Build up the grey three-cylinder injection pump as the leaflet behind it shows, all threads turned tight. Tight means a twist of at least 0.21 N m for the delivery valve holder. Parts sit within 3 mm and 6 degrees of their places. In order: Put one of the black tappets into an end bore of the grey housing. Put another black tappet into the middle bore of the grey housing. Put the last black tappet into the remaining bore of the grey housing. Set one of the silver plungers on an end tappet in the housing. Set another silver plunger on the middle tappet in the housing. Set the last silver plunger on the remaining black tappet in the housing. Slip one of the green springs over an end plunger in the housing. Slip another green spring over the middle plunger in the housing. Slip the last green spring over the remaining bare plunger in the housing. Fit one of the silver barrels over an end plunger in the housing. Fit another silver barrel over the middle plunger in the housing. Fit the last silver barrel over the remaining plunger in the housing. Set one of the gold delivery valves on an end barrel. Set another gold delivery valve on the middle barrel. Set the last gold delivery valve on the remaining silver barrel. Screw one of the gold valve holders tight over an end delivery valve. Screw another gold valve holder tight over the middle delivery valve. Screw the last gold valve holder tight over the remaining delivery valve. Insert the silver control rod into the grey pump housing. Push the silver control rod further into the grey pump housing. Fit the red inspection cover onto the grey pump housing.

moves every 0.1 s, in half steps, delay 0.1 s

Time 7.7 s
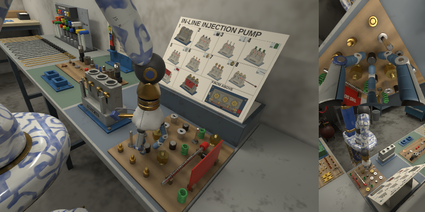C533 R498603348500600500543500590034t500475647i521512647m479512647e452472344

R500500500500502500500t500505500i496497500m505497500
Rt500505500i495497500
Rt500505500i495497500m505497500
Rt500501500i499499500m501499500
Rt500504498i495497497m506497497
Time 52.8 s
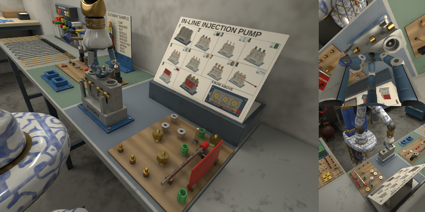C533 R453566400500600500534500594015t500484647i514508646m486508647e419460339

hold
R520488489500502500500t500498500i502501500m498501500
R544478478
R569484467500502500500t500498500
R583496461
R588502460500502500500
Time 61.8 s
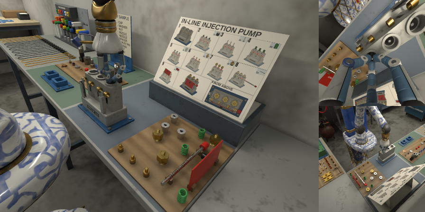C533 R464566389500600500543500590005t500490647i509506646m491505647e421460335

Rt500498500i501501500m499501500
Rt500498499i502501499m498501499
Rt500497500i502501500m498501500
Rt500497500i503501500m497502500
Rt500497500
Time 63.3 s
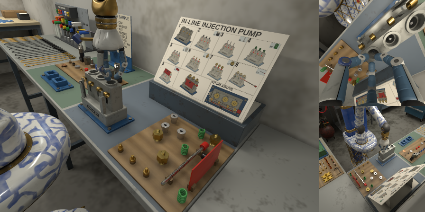C533 R465561387500600500543500590016t500484646i514508647m486508647e420459333

R555484423i507504500
R560498414500502500500t500495500m495503500
R561500410
R561500410
R561502412
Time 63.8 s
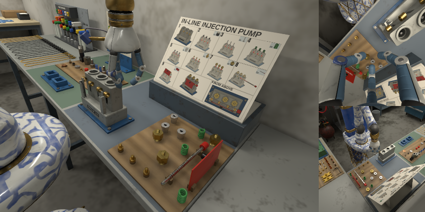C533 R481558366500600501543499590033t500476646i521512647m479512647e419458326

R561502412498502499500
R561502412
R561506412
R561514412498502499500
R560522414
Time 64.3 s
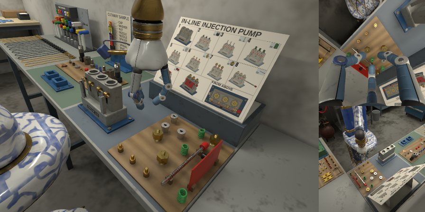C533 R498559341500600501544499590033t500475646i521512647m479512647e425459326

R560528416e558516522
R559536418
R558544420
R552556428498502499500
R545570436
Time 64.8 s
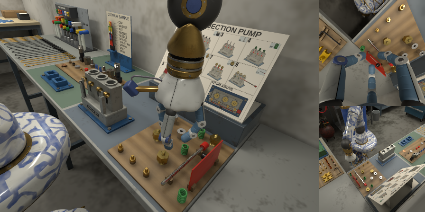C533 R514569319499600501545500589033t500475646i521512647m479512647e443464331

R536584452499502497500
R525592468
R513580485
R505562497
R500534500
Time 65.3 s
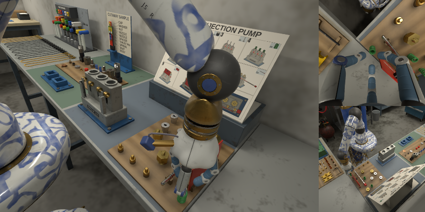C533 R521590309499600500546500589033t500475646i521512647m479512647e461475330

R499512502
hold
hold
hold
R500500500
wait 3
R499512502500504500500
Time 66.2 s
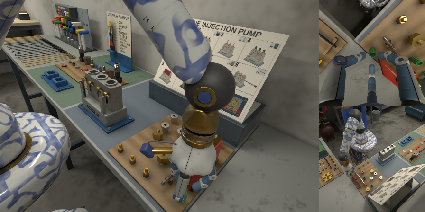C533 R521594309500600500546500589033t500475646i521512647m479512647e464477330

R499524504500508500500
R499526502500506500500
R500524500500504500500
R500514500
hold
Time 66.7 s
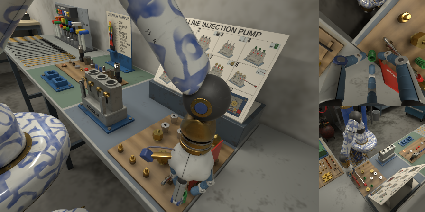C533 R521599309500600500550500586033t500475646i521512647m479512647e466479330

hold
Rt500505500i496498500m504497500
hold
Rt500505500i496497500m504497500
Rt500505500i495497500m505498500
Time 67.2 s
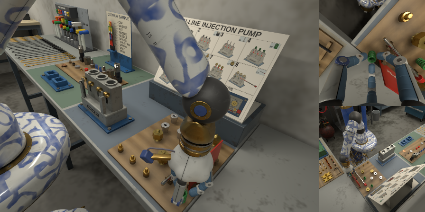C533 R521599309500600500551500586025t500480646i518510647m482510647e467480330

Rt500501500i499499500m501500500
Rt500504499i495497498m506497498
Rt500507497i491495495m509495495
Rt500508496i489494494m511494494
hold
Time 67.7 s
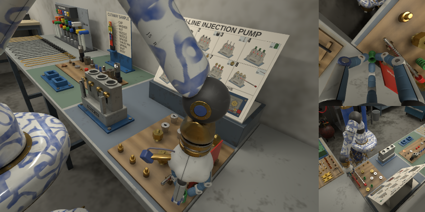C533 R521599309500600500551500586018t500483646i515508646m486508646e467480330

hold
R500464500
R500426500
R498406499m509495496
R498400499
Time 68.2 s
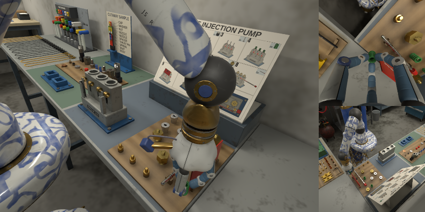C533 R521589309500600500551500586017t500484646i515508646m486508646e462476330

R497396503
R493400508e449472503
R480410525
R465424546
R451448562
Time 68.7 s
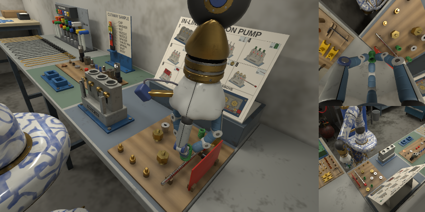C533 R518563313501600500550500586017t500484646i515508646m486508646e447467330

R443472575
R441490582
R438498583
R438500583
R438500583
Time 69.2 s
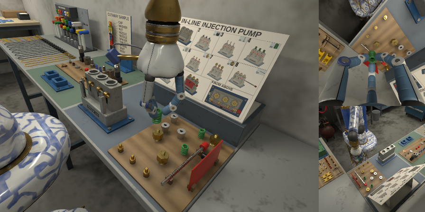C533 R502557334500600500550500586017t500484646i515508646m486508646e429460327

R436500583
R437500581
R438500583
R438500583
R438500583
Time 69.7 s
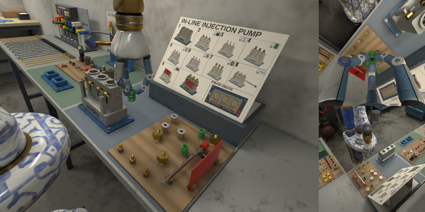C533 R484557357500600499550500586017t500484646i515508646m486508646e419458324

R438498583502500501500
R439500582
R436500583
R438500583
R439500582
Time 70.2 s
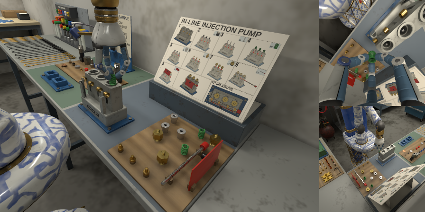C533 R467557379501600499550500586017t500484646i515508646m486508646e417458325

R439498582
R438498583
R438500585
R440500580
R451500562
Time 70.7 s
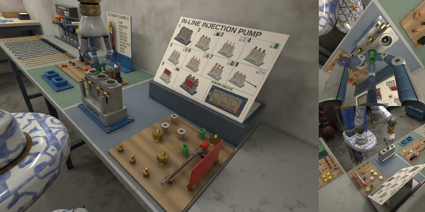C533 R449557402500600499550501586017t500484646i515508646m486508646e417459334

R465500546
R483498526
R495498509
hold
R500500500502500501500
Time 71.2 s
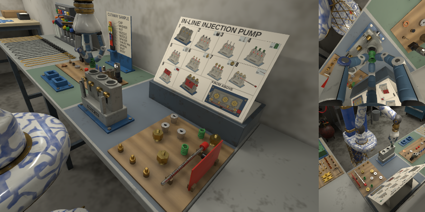C533 R442557410500600499550500586017t500484646i515508646m486508646e418461340

hold
hold
hold
R500518500
R500536500
R502540501
